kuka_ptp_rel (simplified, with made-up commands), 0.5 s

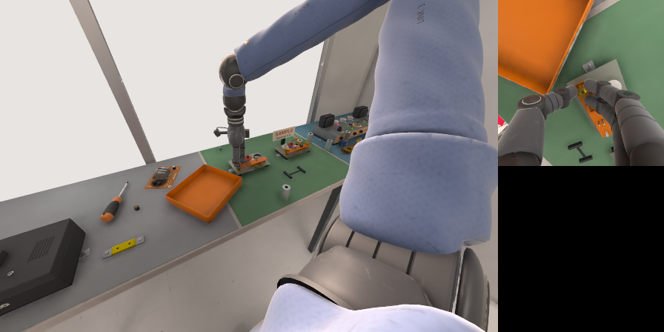R joints -24 136 20 126 -56 25 -166, 597 -405 65, 0 -1 -100, 73 -68 1, 11, tips 0 -18 176, 15 14 178, -15 17 178. Torso joints 508. Base. Head -40 37. Camera 121 -62 487, 61 -51 -60, -65 -76 0

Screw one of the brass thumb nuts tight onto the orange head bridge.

PTP_REL {A1 -1.27, A2 -2.12, A3 2.87, A4 -0.53, A5 -2.95, A6 -0.07, A7 40.14}
GRIP(0.0)
SET_torso({t1 -1.9})
